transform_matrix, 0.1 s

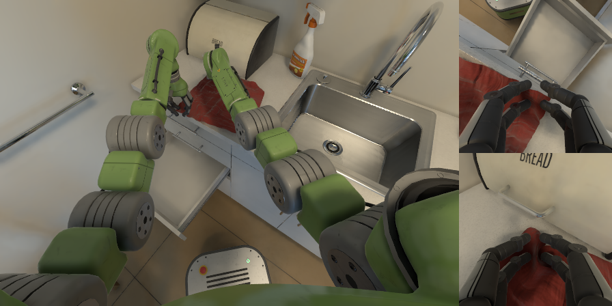R 881 -97 937, 74 -9 -67, -12 -99 0, 13, tips 19 -15 147, 18 14 147, -18 16 147, -18 -15 147. L 686 84 925, 0 0 -100, 23 97 0, 13, tips 18 15 147, 18 -14 147, -18 -15 146, -18 16 146. Camera 105 -12 1467, 53 -10 -84, -17 -98 0
right matrix: 0.665 -0.122 0.737 0.881 -0.083 -0.993 -0.090 -0.097 0.742 -0.001 -0.670 0.937; gripper: 0.013; thumb: 0.019 -0.015 0.147; index: 0.018 0.014 0.147; middle: -0.018 0.016 0.147; ring: -0.018 -0.015 0.147
left matrix: -0.974 0.227 -0.004 0.686 0.227 0.974 0.001 0.084 0.004 0.000 -1.000 0.925; gripper: 0.013; thumb: 0.018 0.015 0.147; index: 0.018 -0.014 0.147; middle: -0.018 -0.015 0.146; ring: -0.018 0.016 0.146

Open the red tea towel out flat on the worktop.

right matrix: 0.665 -0.122 0.737 0.881 -0.082 -0.993 -0.090 -0.097 0.742 -0.001 -0.670 0.936; gripper: 0.020; thumb: 0.019 -0.019 0.147; index: 0.018 0.019 0.147; middle: -0.018 0.024 0.147; ring: -0.018 -0.023 0.147
left matrix: -0.974 0.226 -0.003 0.688 0.226 0.974 0.001 0.088 0.003 0.000 -1.000 0.925; gripper: 0.020; thumb: 0.018 0.019 0.147; index: 0.018 -0.019 0.147; middle: -0.018 -0.019 0.146; ring: -0.018 0.019 0.147
